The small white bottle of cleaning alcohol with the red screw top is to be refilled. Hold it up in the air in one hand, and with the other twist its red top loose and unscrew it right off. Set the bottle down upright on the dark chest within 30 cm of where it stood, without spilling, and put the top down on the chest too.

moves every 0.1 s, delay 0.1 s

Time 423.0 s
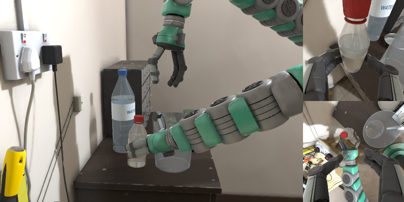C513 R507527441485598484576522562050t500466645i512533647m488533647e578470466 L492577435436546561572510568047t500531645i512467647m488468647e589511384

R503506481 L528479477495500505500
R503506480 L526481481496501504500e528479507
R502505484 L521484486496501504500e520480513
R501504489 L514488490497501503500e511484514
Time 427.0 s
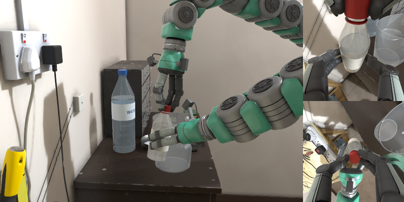C513 R507543429485598484547521586017t500483645i512517646m488518646e578475460 L504567424431545557571522567047t500532645i512468646m488469646e603498390

R501499499507456507500m500481492
R501500500508451508500 L500500500
R502500500508448508500m500480492
R502500501508447508500
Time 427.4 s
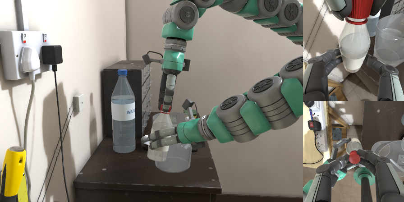C513 R507543428485598485478512597016t500484645i512516646m488518646e577474461 L505567424432545557571522567046t500532645i512468646m488469646e603498390

R501500501508447508500
R501499501507448508500 L500500500500500500500
R501499502507448508500
R502500502508447509500
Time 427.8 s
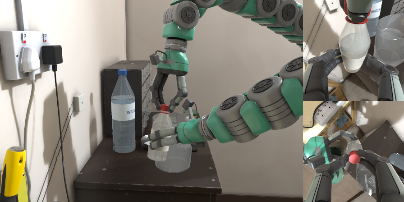C513 R508543429485598485416495554016t500484645i512516646m488518646e577473464 L505567424432545557571522567046t500532645i512468646m488469646e603498390

R501499502508447509500
R500499502508447508500e495510511
R500499502508447508500e492516513
R500500502508448508500
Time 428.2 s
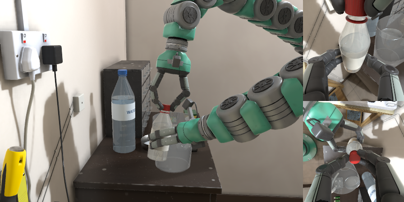C513 R508543429484598485404481477016t500484645i512516646m488518646e576476468 L505567424432545557571522567046t500532645i512468646m488469646e603498390

R500500502507448508500e493515509
R499499502507450507500e495510505
R498498501508450508500e497504501
R499499501508450508500e498502500
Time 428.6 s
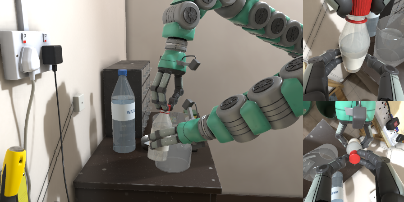C513 R508542430484597484449478417016t500484645i512516646m488518646e574481470 L505567424432545557571522567046t500532645i512468646m488469646e603498390

R499500501508450508500e499500499
R499500501508450508500e499497498
R499499500508450508500e499500498
R499499499508450508500e497504498
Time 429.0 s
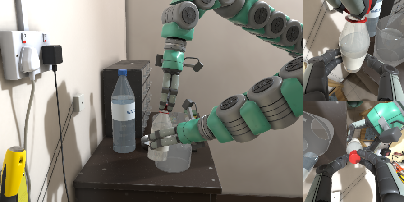C513 R507542430485597484522488403016t500484645i512516646m488518646e574480470 L505567424432545557571522567046t500532645i512468646m488469646e603498390

R499499499508450508500e498503498
R499499499508450508500e500498497
R499499500508450508500e500498497
R499499499508450508500e499503498
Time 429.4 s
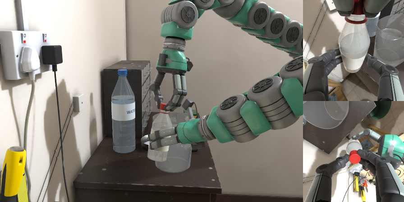C513 R507542430485598484582503443016t500484644i512516646m488518646e573480469 L505567424432545557571522567046t500532645i512468646m488469646e603498390

R500500498508452508500e499502498
R500500499507459507500e502496497
R500498499505469505500t500524488i500480491m500477490e502495497
R501497500503483503500
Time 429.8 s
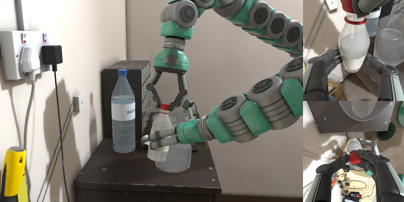C513 R507542429485598484599516501016t500484644i512514646m488519646e573480468 L505567424432545557571522567046t500532645i512468646m488469646e603498390

R501495501
R500496501500499500500
Ri500481492
Rt500518493i500486495m500482493
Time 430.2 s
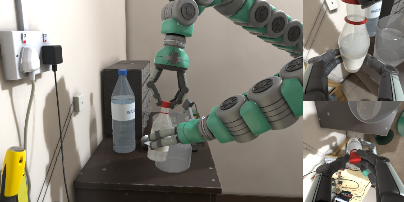C513 R507540430485598484598516506016t500484644i512515646m488519646e573480468 L505567424432545557571522567046t500532645i512468646m488469646e603498390

Rt500517493i500487495m500483493
R500499500
R501496501
R501492501
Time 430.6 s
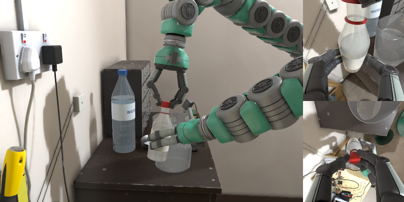C513 R507540430485598484598516506016t500483645i512515646m488519646e574479468 L505567424432545557571522567046t500532645i512468646m488469646e603498390

R502486503
R502482503e504486499 L498500501
R502483504e506483498 L494503504501500500500e492501499
R503486503e505487498 L487507509502500499500e483502498
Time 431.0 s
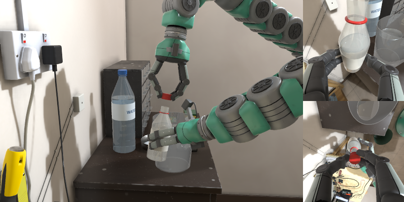C513 R508533431485598484598516506016t500483645i512515646m488519646e575475468 L503567425432545558571522567046t500532645i512468646m488468646e602498389

R501491504 L479513516503500497500e474509495
R501495502 L471516520503500496500e470518493
L467518523504500496500
R500500500 L466517524504500496500
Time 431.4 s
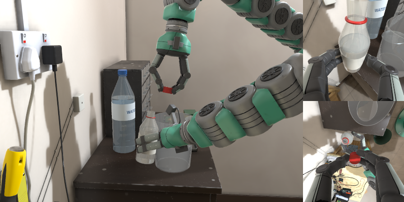C513 R508530432484598484598517506016t500483645i512515646m488519646e576472468 L492574433435546561573514567046t500532645i512468646m488469646e589506386

L465514525505500496500
L465514525505500496500
L467514524505500496500
L469512524504500497500
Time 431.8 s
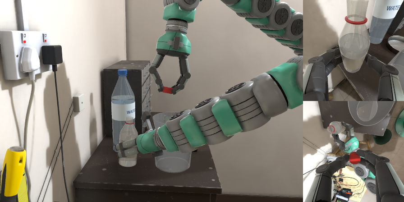C513 R508531432485598484598517506016t500483645i512515646m488519646e576473468 L478581444439546564574504567046t500532645i512468646m488468646e576520390

L476516518503499498500
L484521511502499498500
L491519506
L496514504
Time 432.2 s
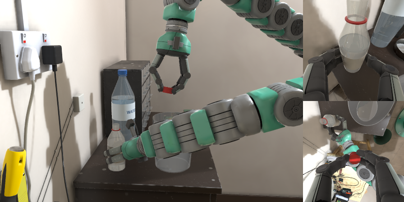C513 R508531432485598484598516506016t500483645i512515646m488519646e576473468 L470589449441546566574500567046t500532645i512468646m488469646e571536396

L498507501501499501500
L500505500
hold
L500500501t500472491i500523493m500523494
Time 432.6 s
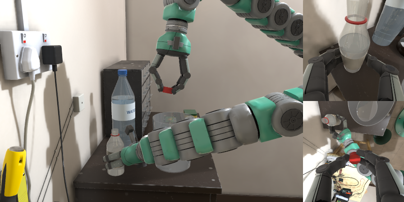C513 R508531432485598484598516506016t500483645i512515646m488519646e575473468 L470592450440545566574500568046t500532645i512468646m488468646e571539396

hold
hold
L500500500t500476493i500520495m500519495
Lt500490498i500508499m500508499
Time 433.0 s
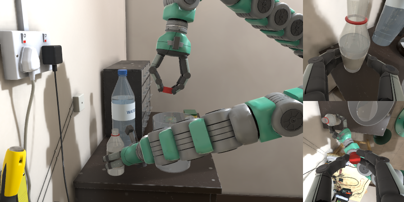C513 R508531432485598484598516506016t500483645i512515646m488519646e575473468 L470592450440545566573500568046t500532645i512468646m488469646e571539396

Ri500488496m500483493 Lt500501500i500499500m500499500
Lt500501500i500499500m500499500
Lt500501500i500499500m500499500
Lt500501500i500499500m500498500
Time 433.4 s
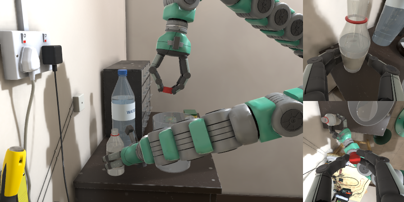C513 R508531432485598484598516506016t500483645i512515646m488519646e575473468 L470592450440545566573500568052t500535646i512465647m488466647e571539396

Lt500504500i500496500m500496500
Lt500511500i500490500m500489500
Lt500516500i500484500m500485500
Lt500515500i500486500m500485500
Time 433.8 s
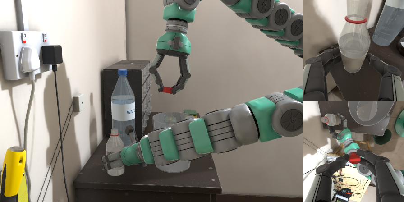C513 R508531432485598484598516506016t500483645i512515646m488519646e575473468 L470592450440545566573500568070t500544646i512457647m488457647e571539396

Lt500509500m500491500
hold
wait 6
L500500499
R503505499500502499500
